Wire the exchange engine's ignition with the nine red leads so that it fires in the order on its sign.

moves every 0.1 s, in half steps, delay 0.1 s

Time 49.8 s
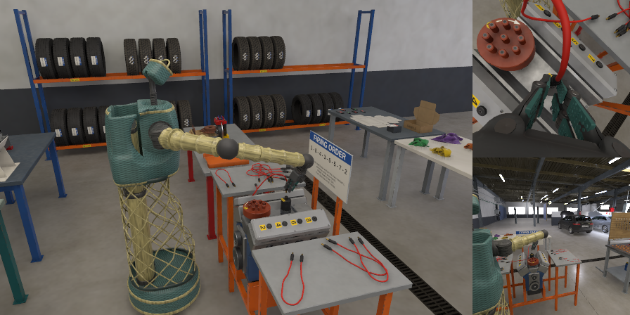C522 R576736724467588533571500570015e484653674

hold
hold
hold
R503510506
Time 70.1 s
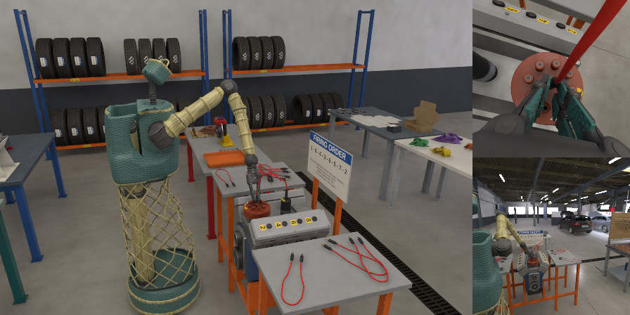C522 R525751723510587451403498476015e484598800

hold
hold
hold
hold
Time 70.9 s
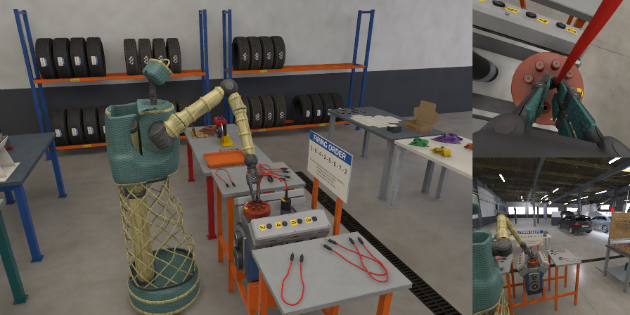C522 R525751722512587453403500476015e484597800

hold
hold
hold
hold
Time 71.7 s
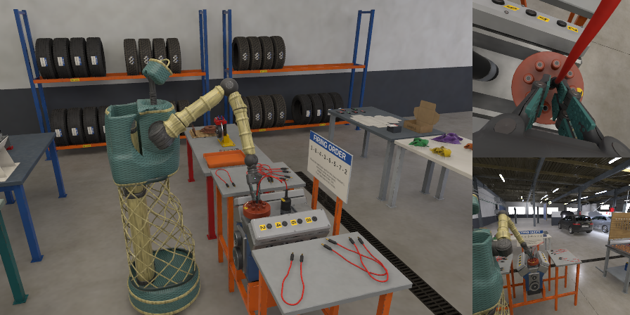C522 R525751722510588454403500478015e484595796

R507534499501514499500
R499538496504474499500
R494538494506444500500
R500538497504486501500
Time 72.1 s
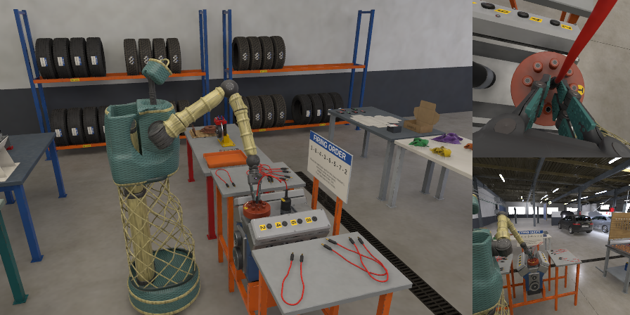C522 R525752722514587453403501474015e484599802

R510538499506540506500
R506538497507508504500
R504506496501486499500
hold
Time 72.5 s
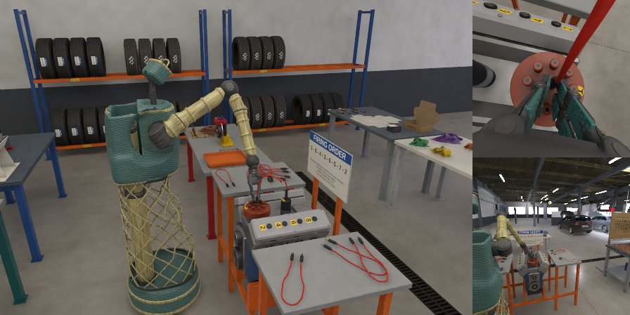C522 R525752722510586451402500480015e484600802

hold
R506506497501500499500
hold
R504504499
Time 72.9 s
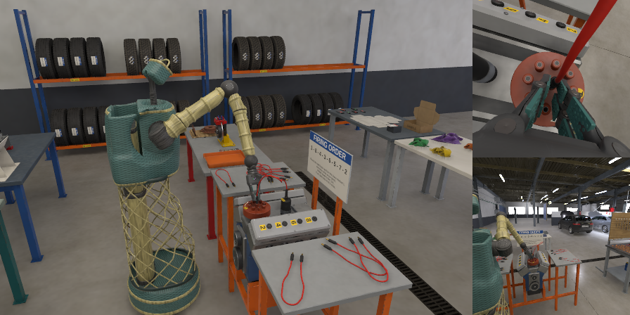C522 R525752722512587451403500476015e484599802

R504502499501498499500
R503498497506498500500
R503496497508496500500
hold
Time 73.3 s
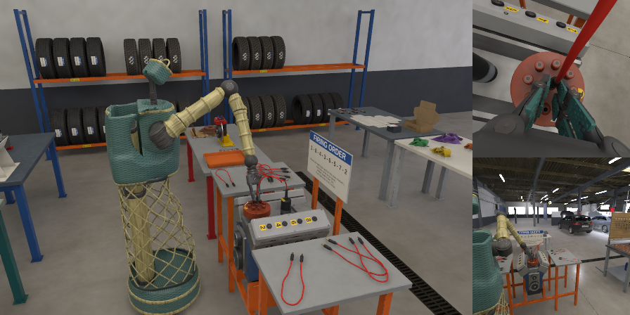C522 R525752722512588453403500476015e484597798

R503496500
hold
hold
hold
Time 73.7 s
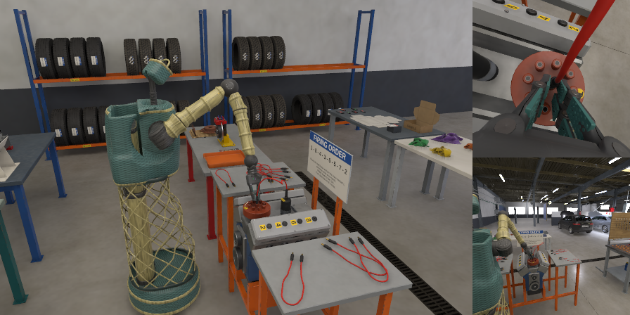C522 R525752722512588455403500475015e485596797

hold
R503496500501500499513
hold
hold
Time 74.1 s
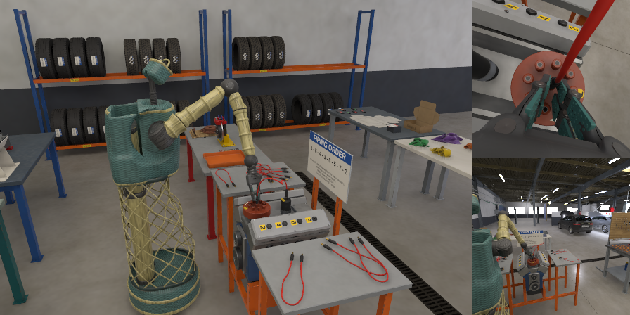C522 R525752722512588455403501475020e484596797

hold
hold
hold
R499494504
R497484508
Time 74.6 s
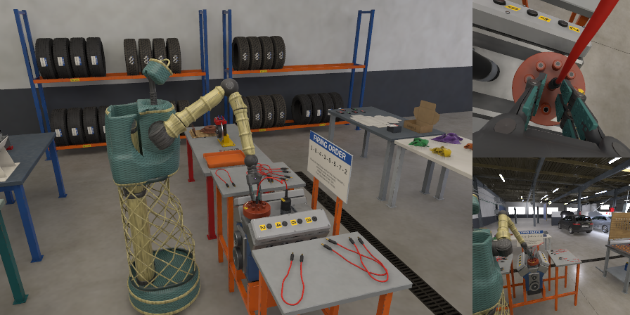C522 R525752722512589455403501475028e484596796

R496466515
R493450524500498503500
R490432532500494508500
R487418535501488513500
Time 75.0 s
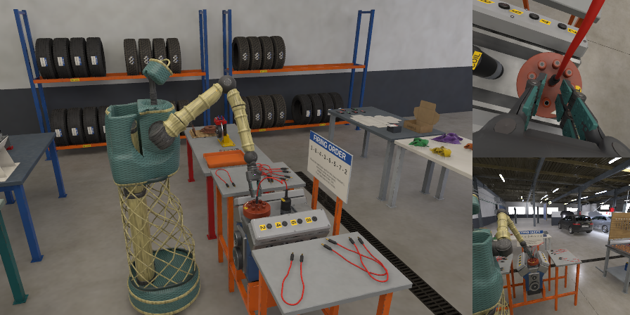C522 R524745725512589456403500474028e480589797

R484404541504480521500e432396435
R482396542504474530500e428390408
R480398545505470534500
R478408552507468535500
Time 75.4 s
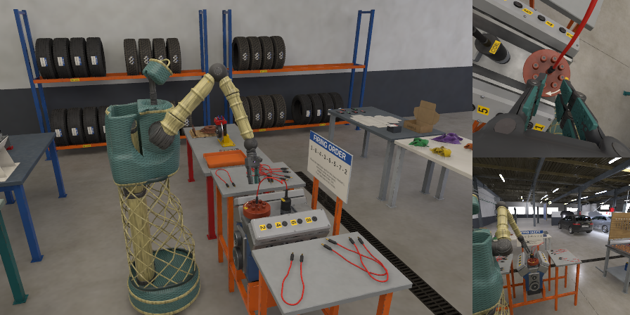C522 R521725734505591458409487461028e466569786

R475430566508466537500
R469452577509466536500
R462478593512464536500e491484442
R457498603512466536500e509500452
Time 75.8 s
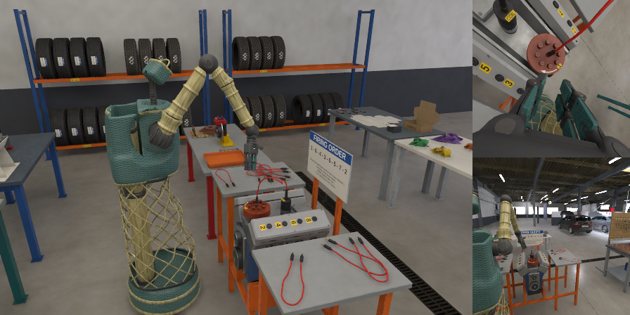C522 R514709750490593464430467436028e454555768

R457508608515466536500
R456510612516466534500
R454510614521466533500
R453510612521466533500e542528468
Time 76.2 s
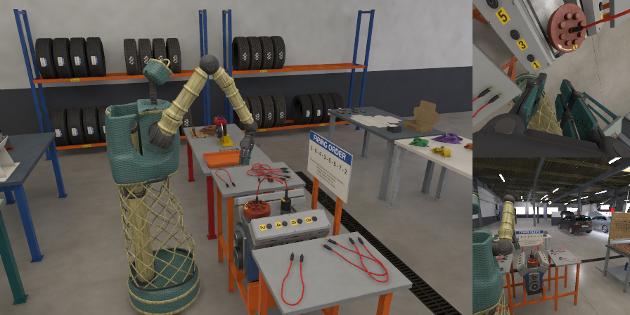C522 R505710773476592469458461418028e459558763

R452510611522466531500e547534468
R454510611524468530500e548538475
R453508615528466532500e553544480
R451504619529466530500e555550482
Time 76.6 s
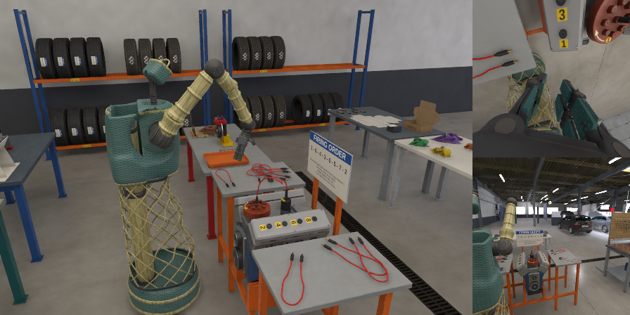C522 R495712797463590475489469405028e468565759

R452502617529468527500
R454504608529470527500
R460504594526474524500
R469504574521480519500
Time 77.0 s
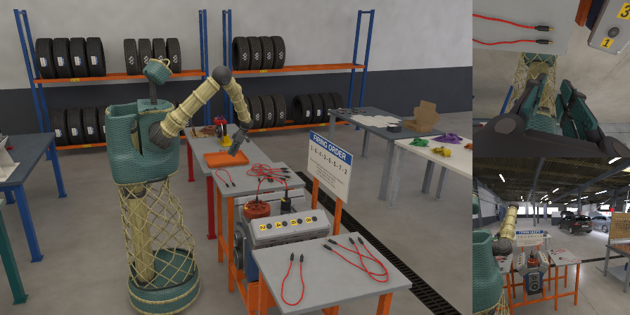C522 R486712818452586482514487402028e476573759

R478502549514488514500e530534499
R485502528508494509500e521524496
R496502513e510514496
R499502504
